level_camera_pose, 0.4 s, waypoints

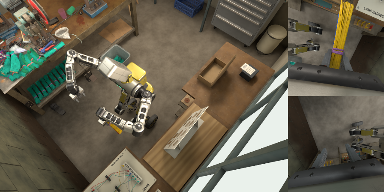R -605 1476 675, 0 100 1, 65 -1 76, 60. L -358 1507 466, 7 100 -5, -62 0 -79, 28. Base. Camera 1697, -4 91 42, 100 5 0
R349869419500600501565499576060 L411877366507600495438500421028 B500500500

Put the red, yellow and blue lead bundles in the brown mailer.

L411876367507600494438500421018 B371498514
